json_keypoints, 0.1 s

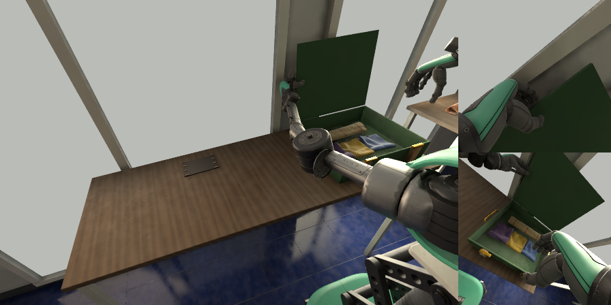R 393 -176 346, -13 0 -99, 99 1 -13, 55, tips 15 12 125, 21 82 125, 4 82 125, -12 82 122, -27 84 110. L 791 32 297, 41 -91 -4, -91 -41 8, 35, tips 15 -22 124, 21 -72 125, 4 -72 125, -12 -73 122, -28 -75 109. Base. Camera -63 588 700, 75 -17 -63, -29 -95 -8
{"right": {"points": [409.4, -176.3, 464.9, 356.1, -176.5, 351.0, 430.5, -176.1, 340.9], "thumb": [15.1, 12.0, 124.7], "index": [20.8, 82.1, 125.4], "middle": [4.1, 82.2, 125.0], "ring": [-12.2, 82.4, 121.7], "little": [-27.3, 84.3, 109.5]}, "left": {"points": [742.4, 141.8, 302.1, 766.3, 21.0, 299.4, 816.3, 43.6, 295.2], "thumb": [15.3, -22.2, 124.2], "index": [21.1, -72.3, 125.4], "middle": [4.2, -72.4, 125.0], "ring": [-12.4, -72.9, 122.0], "little": [-27.6, -75.0, 109.4]}, "base": [0.0, 0.0, 0.000]}

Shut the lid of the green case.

{"right": {"points": [409.7, -176.3, 464.7, 356.2, -176.5, 350.8, 431.1, -176.1, 340.7], "thumb": [15.2, 11.2, 125.0], "index": [20.4, 82.1, 124.8], "ring": [-12.3, 82.6, 121.7], "little": [-27.2, 84.5, 109.5]}, "left": {"points": [742.0, 125.2, 302.7, 765.6, 4.3, 300.0, 816.3, 27.2, 295.7], "thumb": [15.4, -21.7, 124.3], "index": [21.1, -72.9, 125.3], "middle": [4.0, -71.9, 125.0], "ring": [-12.5, -72.8, 122.0], "little": [-27.5, -75.0, 109.6]}, "base": [0.2, 0.0, 0.000]}
